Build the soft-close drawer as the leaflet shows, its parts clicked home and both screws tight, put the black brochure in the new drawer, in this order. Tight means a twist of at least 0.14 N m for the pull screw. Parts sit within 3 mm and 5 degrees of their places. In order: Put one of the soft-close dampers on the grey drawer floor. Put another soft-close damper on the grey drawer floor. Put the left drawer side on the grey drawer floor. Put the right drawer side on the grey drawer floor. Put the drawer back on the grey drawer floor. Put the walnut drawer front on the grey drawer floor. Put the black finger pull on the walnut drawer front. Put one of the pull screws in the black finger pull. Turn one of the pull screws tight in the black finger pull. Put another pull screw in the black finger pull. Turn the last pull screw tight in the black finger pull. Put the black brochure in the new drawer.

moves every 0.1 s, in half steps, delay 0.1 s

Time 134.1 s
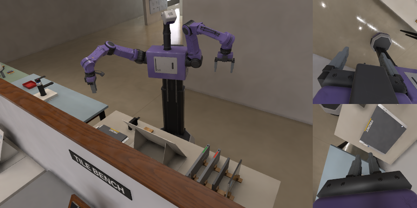C534 R376698590500600500509500400024e396646671 L605668585500600500404500528094e555610653

hold
hold
B500500506
B500500516
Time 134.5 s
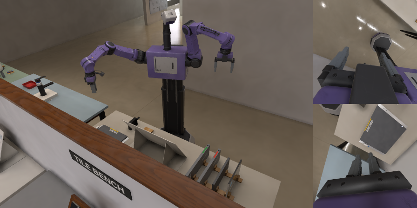C534 R376698589500600500509500400024e396646671 L605668586500600500404500527094e555610653

B500500529
L504500501 B500500540
R505498498 B500500550
B500500559
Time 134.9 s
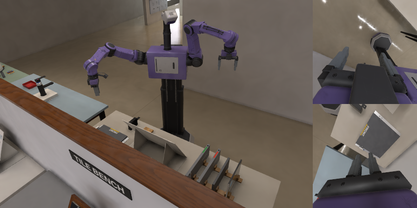C534 R388698575500600500520500402024e400646658 L617668596500600500401500517094e560610657

L504500502 B500500567
R503500499 B500500573
B500500578
B500500581
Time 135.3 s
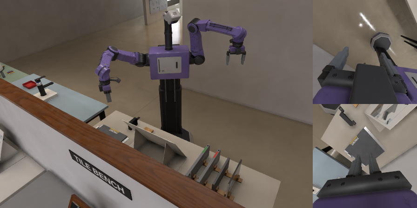C534 R417698551500600500540500408024e411646635 L636668619500600500400500496094e568610667

B500500583
L502500501 B500500582
B500500580
B500500576
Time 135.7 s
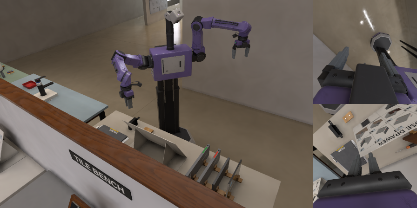C534 R455698532500600500560500420024e430646612 L653668649500600499404500473094e574610680

L498500501 B500500571
B500500564
B500500555
B500500545
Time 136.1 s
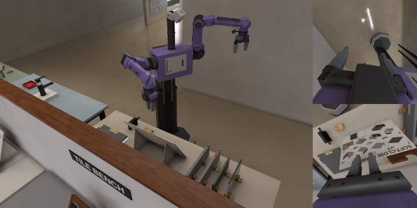C534 R488698524500600500574500433024e448646597 L660668676500600499411500455094e577610692

R497500499 B501500535
R496500500 L498498496 B501500524
B500500512
R496500500 L498500495 B502500503
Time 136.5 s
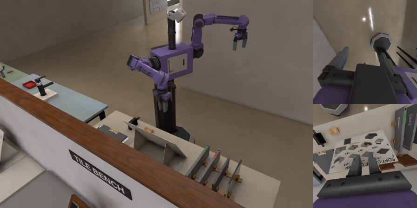C534 R502698522500600500579500439024e456646592 L662668686500600499414500449094e578610696

B508500499
R497500499 B516500498
B523500497
B531500497
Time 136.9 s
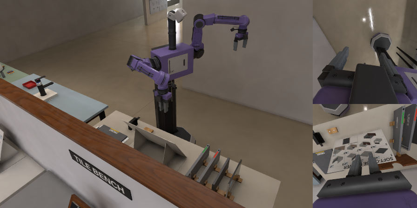C534 R503697518500600499579500438024e458646588 L663668681500600499414500449094e580610691

B538500497
B544500496
B550500495
B556500495
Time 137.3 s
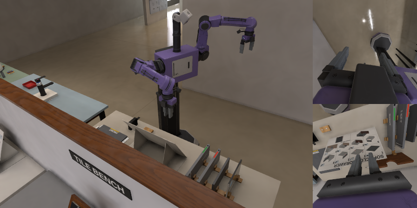C534 R510697502500600500578500437024e466646573 L672668664500600499413500450094e589610675

B561500495
B565499494
B569499493
B572499494
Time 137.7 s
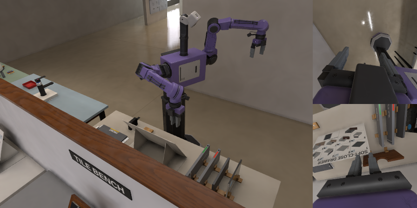C534 R520698479500600500577500436024e477646551 L685668638500600499412500452094e602610650

B574500495
B575500494
B576499493
B575499492
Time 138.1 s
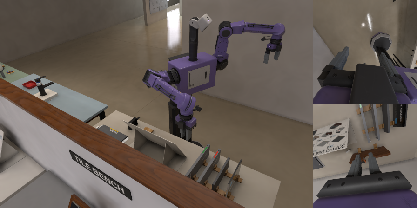C534 R532698452500600500576500435024e490646525 L700668608500600499412500453094e617610622

B574500494
B572500496
B569500494
B566499493
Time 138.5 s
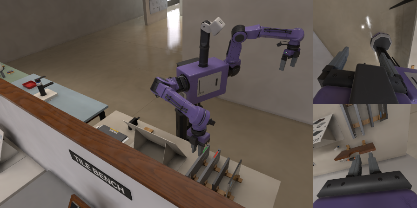C534 R543698426500600500575500433024e502646499 L713668578500600500411500455094e631610594

B562500494
B557500495
B551500496
B545500495
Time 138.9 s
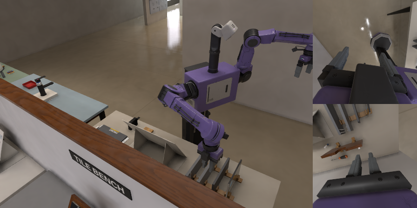C534 R551698404500600500573500432024e511646479 L724668554500600500410500456094e641610572

B538500496
B531500497
B524500497
B517500499
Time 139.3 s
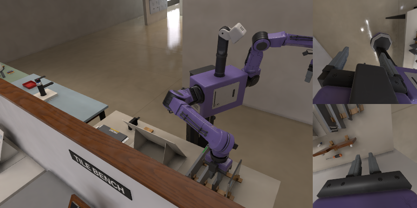C534 R555698392500600500573500432024e516646467 L730668541500600500410500457094e647610559

B509500499
hold
hold
L498498505
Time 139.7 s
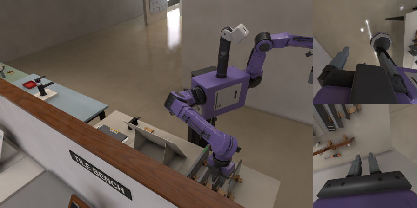C534 R556698391500600500573500431024e517646465 L730668539500600500410500457094e648610556

hold
hold
hold
hold
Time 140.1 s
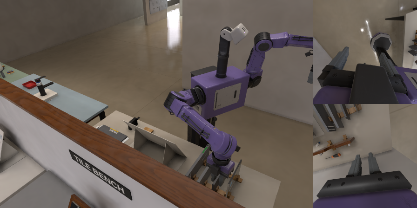C534 R556698390500600500573500431024e517646465 L730668539500600500410500457094e648610557

hold
R488518511500506500516
R477540520500514500500
R460566531500524500500
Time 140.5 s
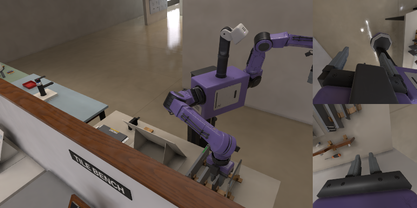C534 R554701392500600500570500429040e514646466 L731668539500600499410500457094e648610557

R450582539500528500500
R444592544500532500500
R444590544500532500500
R455576538500528500500
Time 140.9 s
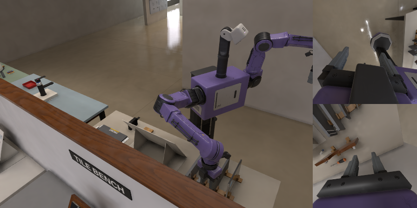C534 R544716399500600500556500417040e500653470 L730668539500600500410500457094e648610557

R468556529500520500500
R482532517
R492514507502504499500
hold
